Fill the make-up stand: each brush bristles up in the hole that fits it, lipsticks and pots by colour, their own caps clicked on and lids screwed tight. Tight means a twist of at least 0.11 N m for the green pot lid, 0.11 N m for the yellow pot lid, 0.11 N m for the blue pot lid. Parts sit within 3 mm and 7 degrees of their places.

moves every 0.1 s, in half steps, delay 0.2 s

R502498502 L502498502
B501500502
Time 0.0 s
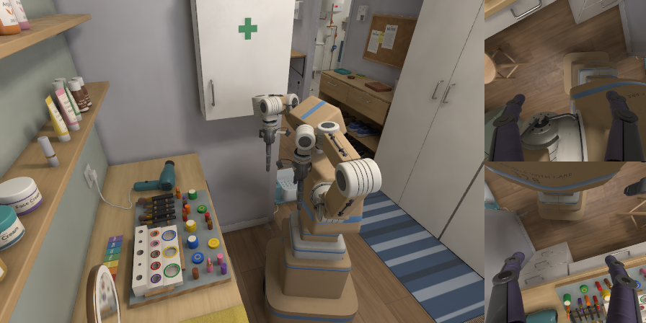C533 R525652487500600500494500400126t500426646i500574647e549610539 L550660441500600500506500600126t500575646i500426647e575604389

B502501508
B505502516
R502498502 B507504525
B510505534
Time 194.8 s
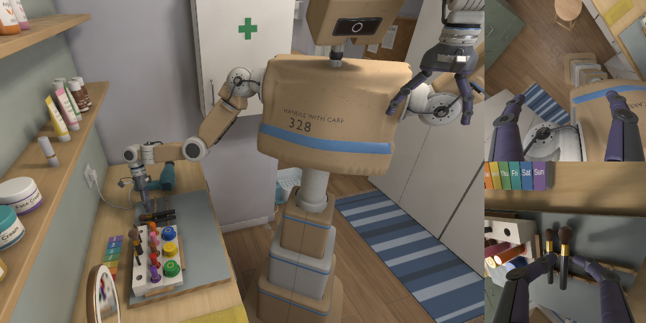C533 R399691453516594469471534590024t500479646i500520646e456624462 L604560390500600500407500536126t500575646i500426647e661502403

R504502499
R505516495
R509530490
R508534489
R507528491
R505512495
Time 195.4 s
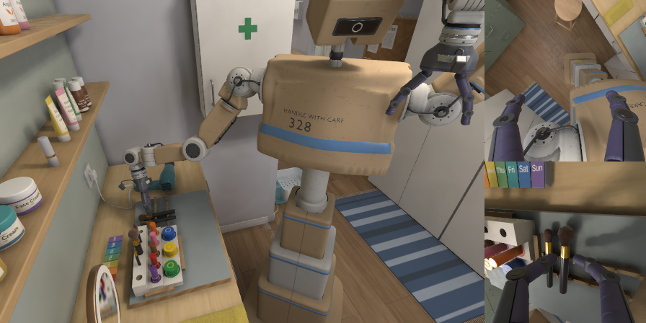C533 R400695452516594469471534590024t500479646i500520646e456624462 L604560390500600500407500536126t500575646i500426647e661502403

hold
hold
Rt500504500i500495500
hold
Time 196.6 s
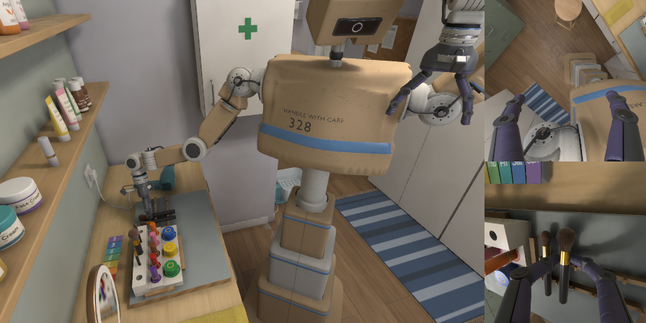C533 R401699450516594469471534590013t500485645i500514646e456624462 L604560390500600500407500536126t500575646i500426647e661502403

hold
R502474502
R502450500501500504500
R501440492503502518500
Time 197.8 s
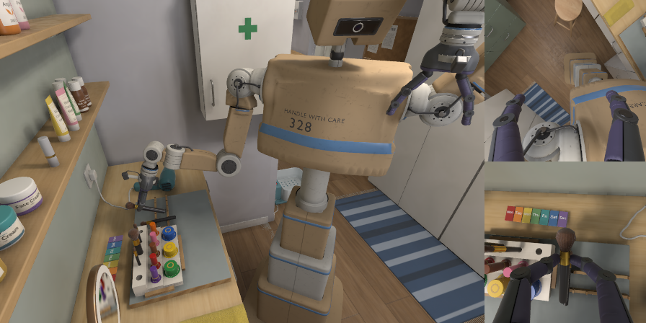C533 R398676438465591479465508594012t500485645i500513646e487637459 L604561390500600500407500536126t500575646i500426647e661501403

R495464418489494569500
R499468407485494567500
R507474393482492564500
R523482385479490556500
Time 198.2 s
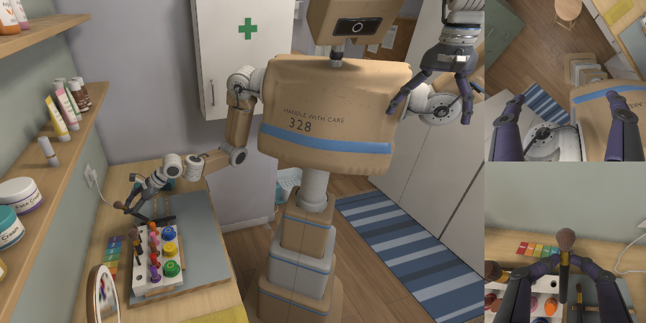C533 R395663421423559478466491594012t500485645i500513646e489638476 L604560390500600500407500536126t500575646i500426647e661502403

R540490386479490544500
R558498387479490532500
R570504395481492521500
R578510408484494515500
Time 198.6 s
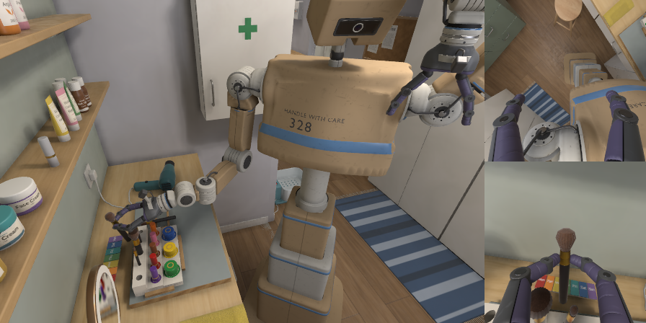C533 R398659397408522468465490593012t500485645i500513646e495639465 L604560390500600500407500536126t500575646i500426647e661502403

R578514422487496508500e524484437
R563518449488496504500e515486455
R544520474492498501500e511490470
R521514492496498499500
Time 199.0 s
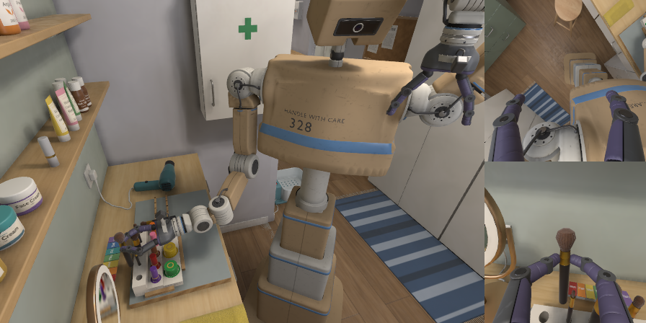C533 R413661378408508462462496592012t500485645i500513646e501636451 L605561390500600500407500536126t500575646i500426647e661502403

hold
hold
hold
hold
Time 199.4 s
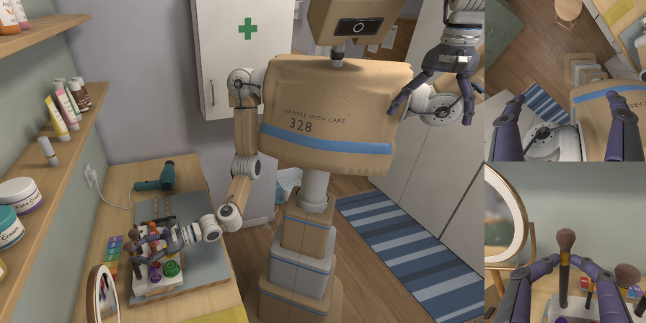C533 R419664374408506461461500592012t500485645i500513646e502635447 L605561390500600500407500536126t500575646i500426647e661502403

hold
R499498504
hold
R499498504
hold
R498498502500502500500
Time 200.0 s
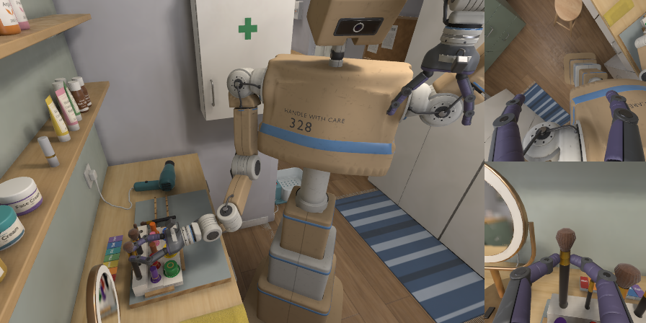C533 R419664374408506461461500592012t500485645i500513646e502635448 L605561390500600500407500536126t500575646i500426647e661502403

hold
R500500502
R499508504
R499518504
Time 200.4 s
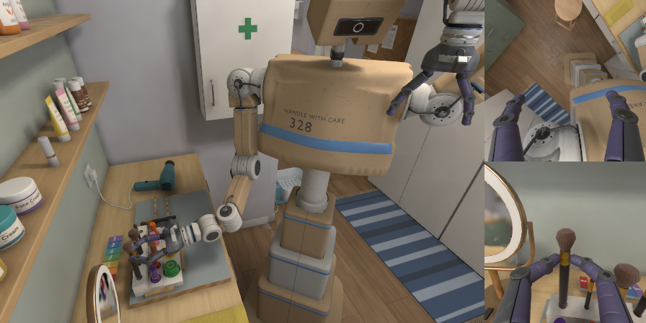C533 R418664374408506462461500592012t500485645i500513646e502635447 L605561390500600500407500536126t500575646i500426647e661502403

R498528502
R500536502
R498540502
R498540502
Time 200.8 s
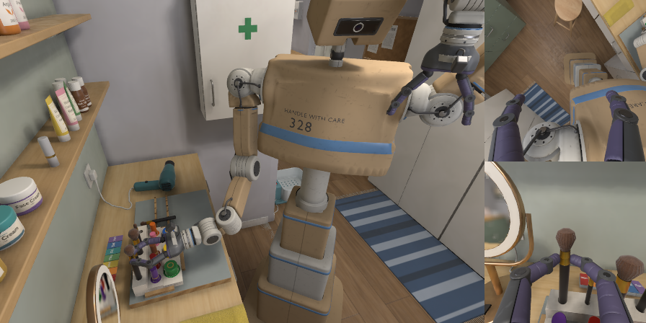C533 R418668374408506462461500592012t500485645i500513646e501634445 L605560390500600500407500536126t500575646i500426647e661502403

R498538502
R502528502
hold
hold
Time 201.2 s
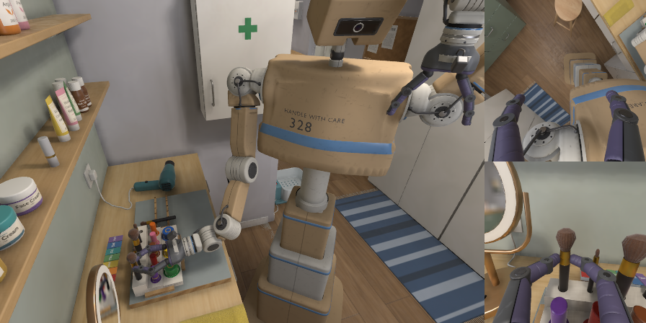C533 R418678374408506461461500592012t500485645i500513646e498631437 L605561390500600500407500536126t500575646i500426647e661502403

hold
Rt500510496i500486495
Rt500503499i500495499
Rt500499500i500501500
Rt500497500i500503500
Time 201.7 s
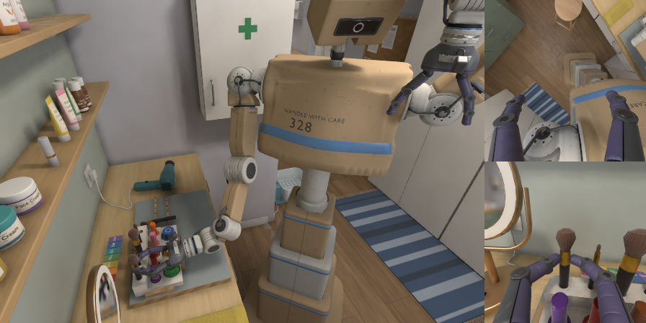C533 R418679374408506462461500592012t500485645i500514646e497630435 L605560390500600500407500536126t500575646i500426647e661502403

Rt500497500
hold
Ri500502500
Rt500499500i500502500
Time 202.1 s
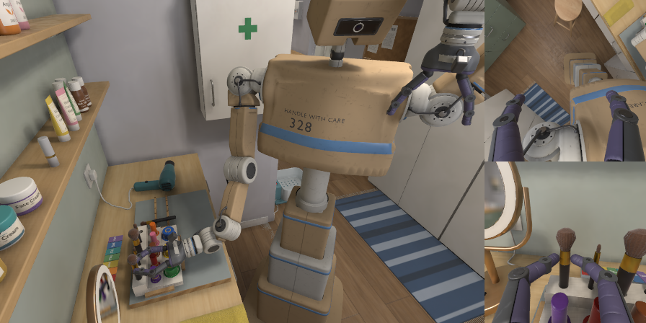C533 R418679374408506462461500592017t500482645i500516646e497630435 L605561390500600500407500536126t500575646i500426647e661502403

Ri500502500
Rt500499500i500502500
R501496504
R512496510502498498500t500499501
R521494519503496491500
R523492531507492481500t500503499i500494498
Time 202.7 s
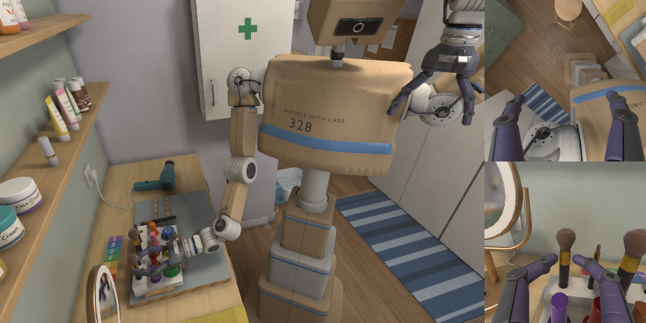C533 R418679374408506462461500592023t500480645i500519646e497630435 L605561390500600500407500536126t500575646i500426647e661502403

R520492537512488472500t500501500i500500501e510538620
R515492556518488461500i500500501e499528628
R508492584522492450500i500502501e494516625
R500490608525496445500
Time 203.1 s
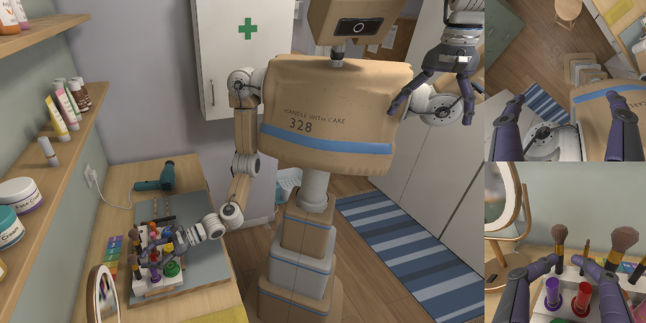C533 R423678380413523457456500590020t500481646i500518646e502637454 L605561390500600500407500536126t500575646i500426647e661502403

R493490617525502445500
R487490618524508447500
R483494618524510447500
R477498615524510447500
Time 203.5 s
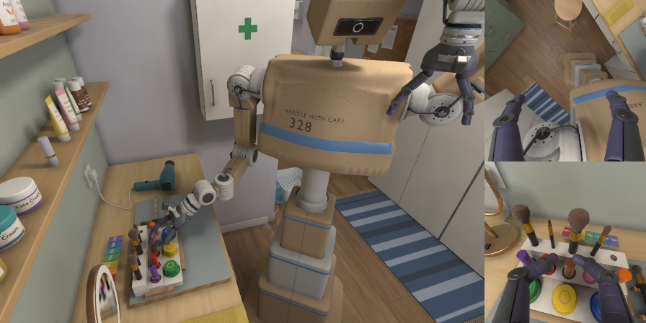C533 R424678402430561463455501589022t500481646i500519647e501639476 L605560390500600500407500536126t500575646i500426647e661502403

R467502617523510445500
R456510613521510446500
R446524604517508442500
R432536582512506439500
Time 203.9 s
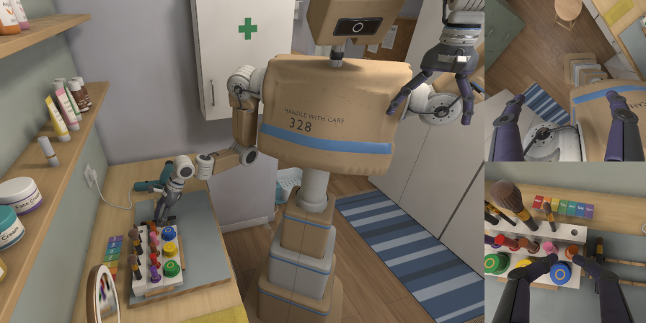C533 R419679426456587479461502592022t500481646i500519647e499639478 L604560390500600500407500536126t500575646i500426647e661502403

R424542553508506440500
R430538532506506448500
R456526517502504461500
R483514507500504476500
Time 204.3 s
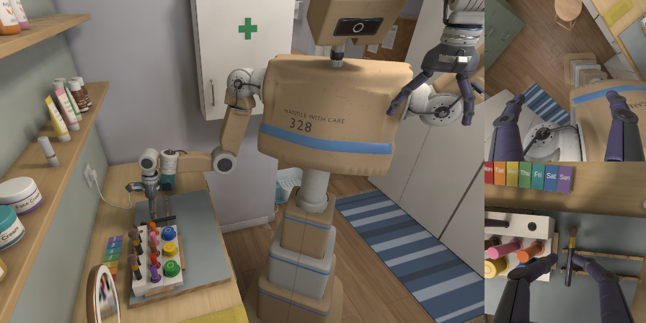C533 R406688441495599488466510594022t500481646i500519647e480635460 L604561390500600500407500536126t500575646i500426647e661502403

R498504500
hold
hold
hold
